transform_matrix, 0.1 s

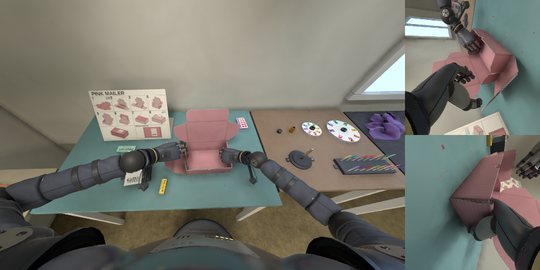R 512 -119 822, 67 2 -74, -9 99 -5, 5, tips 14 34 123, 21 55 123, 4 53 125, -12 55 121, -28 54 109. L 455 147 947, 70 6 -71, -9 100 0, 56, tips 15 -11 124, 21 -82 126, 4 -82 125, -12 -83 122, -27 -85 109. Base. Head 2 52. Camera 122 3 1499, 62 2 -79, 3 -100 0
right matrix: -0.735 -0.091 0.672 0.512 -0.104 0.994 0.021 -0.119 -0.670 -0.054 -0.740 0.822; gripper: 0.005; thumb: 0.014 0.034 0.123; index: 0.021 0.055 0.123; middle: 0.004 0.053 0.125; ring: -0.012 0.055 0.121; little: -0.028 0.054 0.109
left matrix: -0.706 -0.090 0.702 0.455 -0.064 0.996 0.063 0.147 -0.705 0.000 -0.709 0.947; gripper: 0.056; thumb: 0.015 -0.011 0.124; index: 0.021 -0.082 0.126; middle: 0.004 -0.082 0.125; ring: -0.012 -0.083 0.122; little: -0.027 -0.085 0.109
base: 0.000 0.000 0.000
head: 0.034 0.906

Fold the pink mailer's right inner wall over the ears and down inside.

right matrix: -0.724 -0.097 0.682 0.514 -0.105 0.994 0.031 -0.119 -0.681 -0.049 -0.730 0.813; gripper: 0.000; thumb: 0.017 0.047 0.118; index: 0.020 0.054 0.122; middle: 0.004 0.048 0.123; ring: -0.012 0.056 0.121
left matrix: -0.813 -0.090 0.576 0.460 -0.074 0.996 0.052 0.184 -0.578 0.000 -0.816 0.955; thumb: 0.015 -0.011 0.125
head: 0.032 0.906
